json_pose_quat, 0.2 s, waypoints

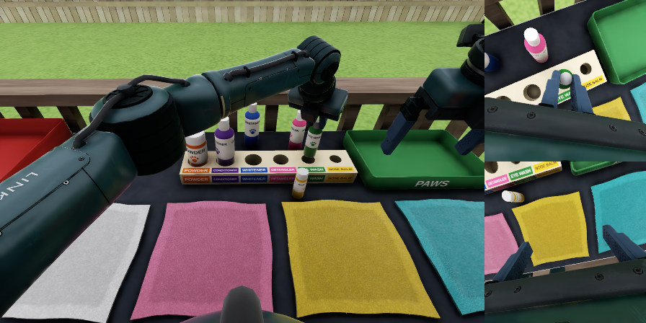R 406 -293 253, 18 0 -98, -1 -100 0, 110. L 610 -186 167, 43 -30 -85, -56 -83 0, 17. Base. Head 0 42. Camera 113 0 482, 74 0 -67, 0 -100 0
{"right": {"position": [0.406, -0.293, 0.253], "rotation": [0.000, 0.996, -0.004, 0.088], "gripper": 0.110}, "left": {"position": [0.610, -0.186, 0.167], "rotation": [0.081, 0.919, -0.284, 0.260], "gripper": 0.017}, "base": [0.000, 0.000, 0.000], "head": [-0.001, 0.731]}

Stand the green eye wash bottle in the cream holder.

{"left": {"position": [0.610, -0.186, 0.160], "gripper": 0.014}, "head": [-0.004, 0.733]}
